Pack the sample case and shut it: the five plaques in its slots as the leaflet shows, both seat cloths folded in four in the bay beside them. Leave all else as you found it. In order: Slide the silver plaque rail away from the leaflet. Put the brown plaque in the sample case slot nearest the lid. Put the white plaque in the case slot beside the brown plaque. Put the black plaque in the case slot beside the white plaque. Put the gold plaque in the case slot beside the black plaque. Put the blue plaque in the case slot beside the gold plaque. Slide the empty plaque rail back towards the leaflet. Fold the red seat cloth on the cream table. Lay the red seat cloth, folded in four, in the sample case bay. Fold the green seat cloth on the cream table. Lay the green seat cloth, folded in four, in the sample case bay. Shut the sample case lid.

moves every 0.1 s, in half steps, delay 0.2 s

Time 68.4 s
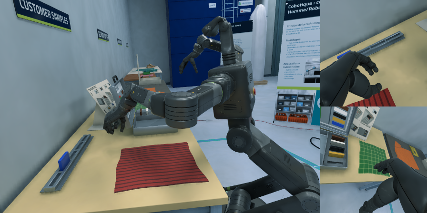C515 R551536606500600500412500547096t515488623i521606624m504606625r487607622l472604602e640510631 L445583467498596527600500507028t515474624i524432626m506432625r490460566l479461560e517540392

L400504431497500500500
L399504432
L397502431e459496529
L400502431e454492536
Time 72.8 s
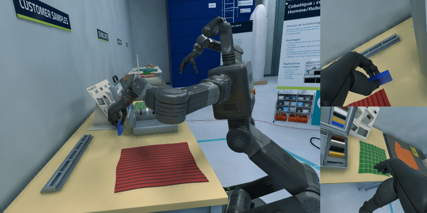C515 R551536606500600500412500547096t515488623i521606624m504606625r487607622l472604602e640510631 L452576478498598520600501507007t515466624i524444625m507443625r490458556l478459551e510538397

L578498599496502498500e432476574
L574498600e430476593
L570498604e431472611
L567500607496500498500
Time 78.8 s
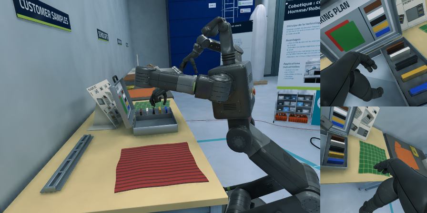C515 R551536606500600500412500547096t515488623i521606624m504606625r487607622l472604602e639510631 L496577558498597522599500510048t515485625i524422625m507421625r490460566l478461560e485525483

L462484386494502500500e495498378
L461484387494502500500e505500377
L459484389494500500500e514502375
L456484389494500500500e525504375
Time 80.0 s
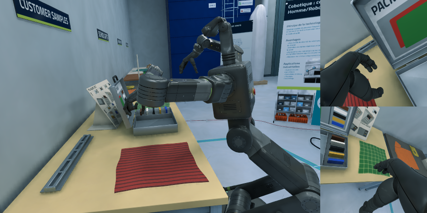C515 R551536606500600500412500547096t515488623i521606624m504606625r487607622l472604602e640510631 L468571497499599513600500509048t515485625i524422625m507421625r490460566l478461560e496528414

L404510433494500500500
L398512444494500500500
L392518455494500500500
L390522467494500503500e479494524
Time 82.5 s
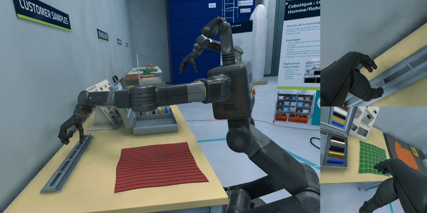C515 R551536606500600500412500547096t515488623i521606624m504606625r487607622l472604602e640511631 L395594469500600500600500507048t515485625i524422625m507421625r490460566l478461560e487537428

L503534500
L501516499i500505500m500505500
L501506499t500500499i500505500m500505500
Li500505500m500505500
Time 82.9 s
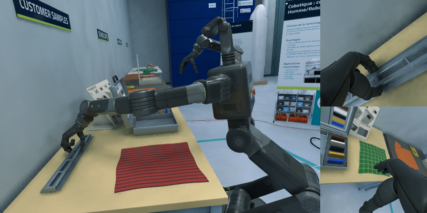C515 R551536606500600500412500547096t515488623i521606624m504606625r487607622l472604602e640510631 L395603469500600500600500507040t515481625i524426625m506426625r490460566l478461560e486542429

Li500506500m500505500
Lt500493499i499502499m500502499
Lt501481497i499506498m499506497r500500498l501500498
Lt502471493i498511497m499511496r500500497
Lt503471492i499513496m499513495r500500497l501500497
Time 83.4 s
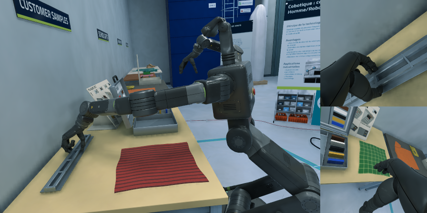C515 R551536606500600500412500547096t515488623i521606624m504606625r487607622l472604602e640510631 L395604469500600500600500507037t515482624i524430626m507430626r490460566l478461560e486542429

Lt503471492i499515496m500514495r500500497
Lr500500497l500500498
L501496501r500500497l500500498
Lr500500497l500500498
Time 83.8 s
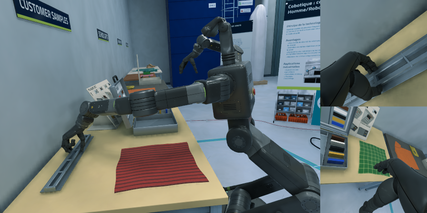C515 R551536606500600500412500547096t515488623i521606624m504606625r487607622l472604602e640510631 L395604469500600500600500507034t515479624i524430625m506430625r490460562l479461556e486542429

hold
Lr500499497l500499498
hold
L503496503
L502496514r499499499l500499498
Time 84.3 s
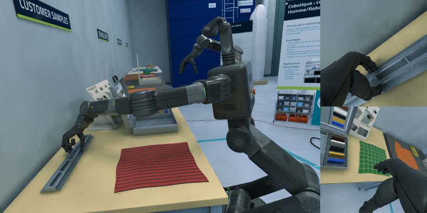C515 R551536606500600500412500547096t515488623i521606624m504606625r487607622l472604602e640510631 L395604469500600500600500507034t515479624i524430625m507430625r490460559l479460554e486542429

L501496528
L500496545500502500500
L500496557r500498499
L500496562e487496539
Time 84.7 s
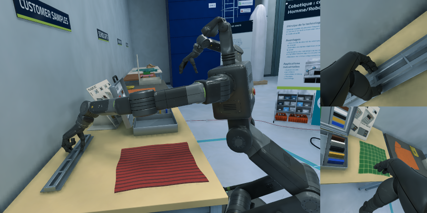C515 R551536605500600500412500547096t515488623i521606624m504606625r487607622l472604602e639510631 L395604470500600500600500508034t514479624i524430625m506430625r490459557l478459551e486542430

L501496561e488494538
L501496555
L502496547t503478495i498510498m499510497
L501496531501502501500t501492499i499503499m500504499
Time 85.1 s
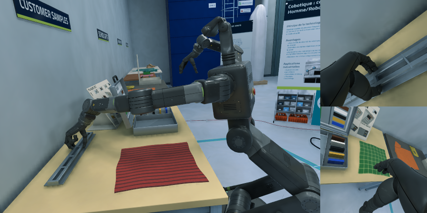C515 R551536605500600500412500547096t515488623i521606624m504606625r487607622l472604602e639510631 L395604478500600500600500508034t514479624i524430625m506430625r490457556l478459551e484542437

L500496518t500501500i500499500m500499500
Lt501501500i501499500
L503498506t501501500i501498500m500498500
Lt501502500i500498500m500498500
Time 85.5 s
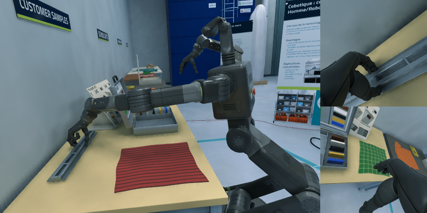C515 R551536606500600500412500547096t515488623i521606624m504606625r487607622l472604602e640510631 L394604485500600500600500507037t513481624i523429625m506429625r490457556l478459551e482542441

Lt501505500i500495500m500495500r500501501l500501501
Li500494500m500494500r500501502l501502503
Lt501503500i500495500m500495500r500502506l501502505
Lt501500500r500501504
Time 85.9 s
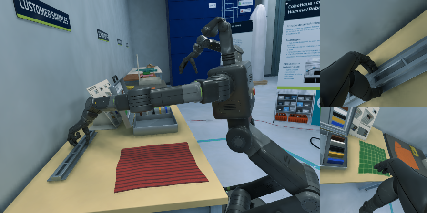C515 R551536606500600500412500547096t515488623i521606624m504606625r487607622l472604602e640510631 L394604486500600500600500506043t514484624i524426625m506426625r490457556l478459551e482542441

L503498497
Li500499500r500500502l500500502
hold
Lr500500502l500500502
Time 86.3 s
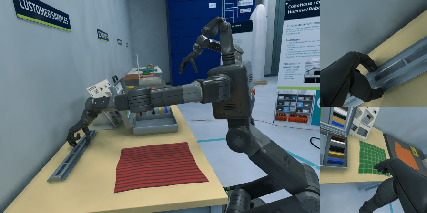C515 R551536606500600500412500547096t515488623i521606624m504606625r487607622l472604602e640510631 L395604486500600500600500506050t515486624i524422625m506421625r490459561l479461556e482542441

Lr500500502
Lr500500502l500500502
Lr500500502
R502498496496502501500
R500500492489504502500 Lr500501501
R499502484480506505500
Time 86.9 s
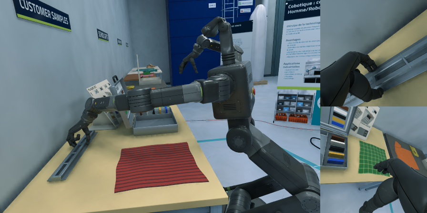C515 R551536606500600500412500547096t515488623i521606624m504606625r487607622l472604602e640510631 L395604486500600500600500506050t515486624i524421625m506421625r490459565l478461559e483542440

R498504477471508507500e511512501
R497504470461512511500e517514498
R495500464451516512500e520516498
R494494460441520513500e520524501
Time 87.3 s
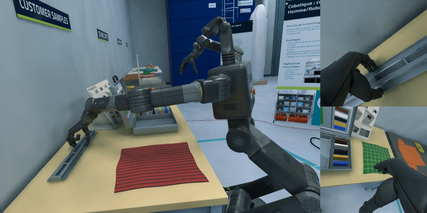C515 R550536603497599488413504550096t515488623i521606624m504606625r487607622l472604602e641512631 L395604486500600500600500506050t515486624i524421625m506421625r490460566l478461559e483542440

R491486454430522512500e518530502
R488476451422526511500e520536504
R486466451412528510500e518536502
R484452455402530508500e518540502
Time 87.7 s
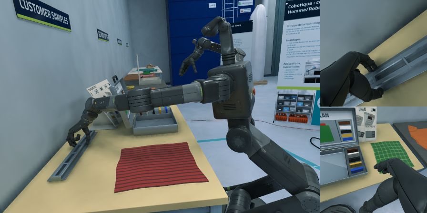C515 R548535594485587453419517557096t515488623i521606624m504606625r487607622l472604602e645516631 L395604486500600500600500506050t515486624i524421625m506421625r490460566l478461559e483542440

R482436462389532506500e518546502
R482422474378532499500e514550504
R479412492370530493500e507558507
R478408512362528487500e501560507 Le500502500
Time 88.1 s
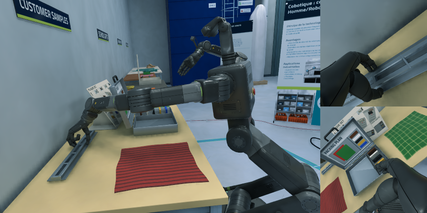C515 R544525583467540414429549550096t515488623i521606624m504606625r487607622l472604602e648524632 L395604486500600500600500506050t515486624i524421625m506421625r490460566l478461559e483542440

R474408534354524481500
R472414555346518475500
R466430576340510469500e481566509 Le500500500
R460454590335504463500e470574511
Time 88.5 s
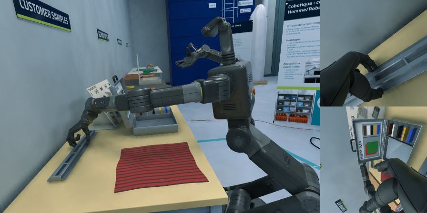C515 R538504585450461423439579500096t515488623i521606624m504606625r487607622l472604602e649535633 L395604486500600500600500506050t515486624i524421625m506421625r490460566l478461559e482542440

R450478597328494458500e460568512
R437510594327486454500
R428536581330482452500
R421558558334478450500
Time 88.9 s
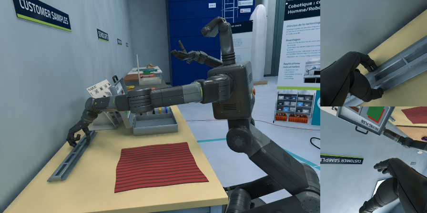C515 R530493605433426495455546424096t515488623i521606624m504606625r487607622l472604602e644547635 L395604486500600500600500506050t515486624i524421625m506421625r490460566l478461559e482543440

R418568528346478448500
R422570500361478450500e424518512
R431564474379482450500e424502512
R441558456394486451500e426490510
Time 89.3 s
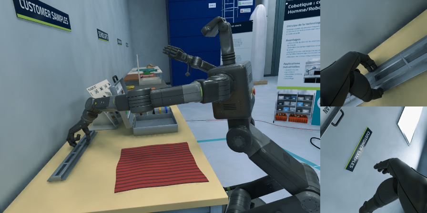C515 R514505619412480543468458415096t515488623i521606624m504606625r487607622l472604602e632556637 L395604486500600500600500506050t515486624i524421625m506421625r490460566l478461559e483542440

R452552441409490450500e424480509
R464548433420494451500e427470506
R475546428430498450500e430462503
R485544427440502449500e436452501
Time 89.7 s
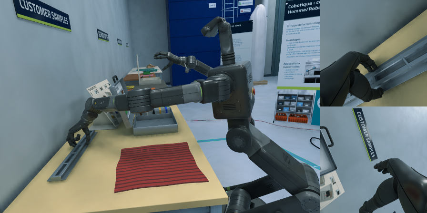C515 R502518613411533530456423454096t515488623i521606624m504606625r487607622l472604602e617555639 L395604486500600500600500506050t515486624i524421625m506421625r490460566l478461559e483542440

R497544428449506446500e439448498
R508542434457510447500e441446494
R516540440466514447500e444444491
R524538449474518451500e454440491
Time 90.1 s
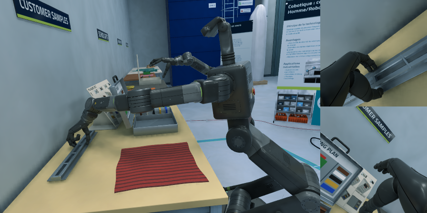C515 R497529598429570505430429489096t515488623i521606624m504606625r487607622l472604602e605547640 L395604486500600500600500506050t515486624i524421625m506421625r490460566l478461559e483542440

R530534459483522454500e460438488
R536530468488524457500e467438487
R538524476492526461500e471442486
R538520485496526466500e474444483
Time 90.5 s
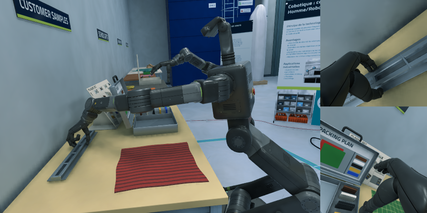C515 R501538586457590493410458511096t515488623i521606624m504606625r487607622l472604602e595535638 L395604486500600500600500506050t515486624i524421625m506421625r490460566l478461559e483542440

R539516492500526470500e480448483
R537510496503526473500e481454485
R535506500504524478500e488456484
R531504502505520482500e488462484
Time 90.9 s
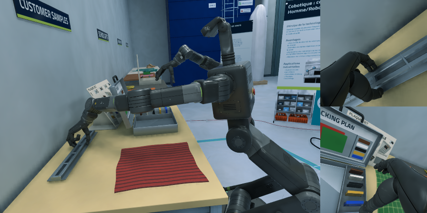C515 R509544582480598493406482530096t515488623i521606624m504606625r487607622l472604602e591524636 L395604486500600500600500506050t515486624i524421625m506421625r490460566l478461559e483542440

R527502506505518485500e491470487
R522502504505514488500e493476490
R517500504503510492500
R511498503503506494500
